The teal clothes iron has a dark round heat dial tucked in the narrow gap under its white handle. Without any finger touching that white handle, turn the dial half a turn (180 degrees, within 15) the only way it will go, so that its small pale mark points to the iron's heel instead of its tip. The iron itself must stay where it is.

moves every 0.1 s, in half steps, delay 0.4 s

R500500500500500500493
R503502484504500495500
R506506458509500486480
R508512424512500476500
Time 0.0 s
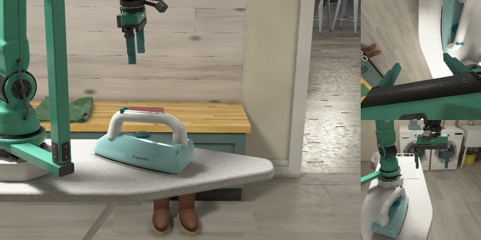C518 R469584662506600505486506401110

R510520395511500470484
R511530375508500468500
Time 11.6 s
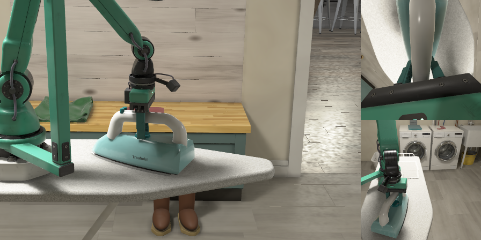C518 R475627621500600500484500401041

R500500500500514500508
hold
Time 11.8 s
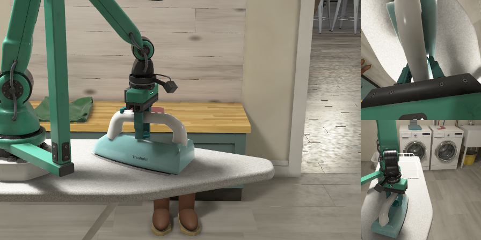C518 R475627621500600500463500407041

hold
R500500500500494500500
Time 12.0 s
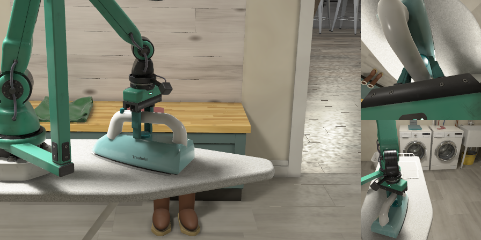C518 R475627621500600500445500416041

R500500500500460500500
R500500500500426500500
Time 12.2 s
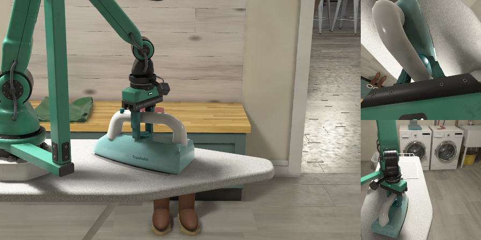C518 R475627621500600500440500420051

R500500500500412500500
R500500500500420500500
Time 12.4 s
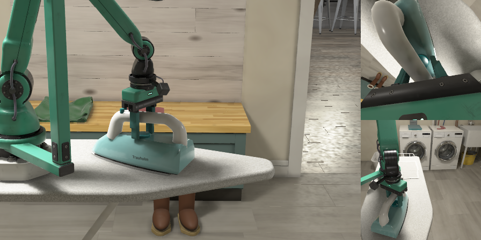C518 R475627621500600500440500420049

R500500500500446500500
R500500500500470500500
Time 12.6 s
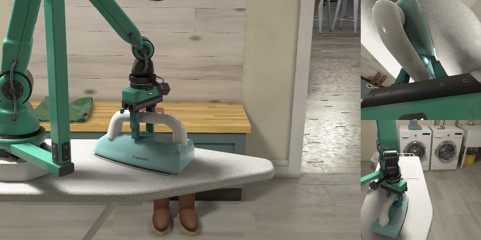C518 R475627621500600500444500417049

hold
R500500500500496500488
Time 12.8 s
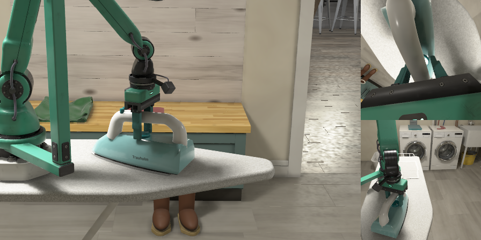C518 R475627621500600500465500406049

hold
hold
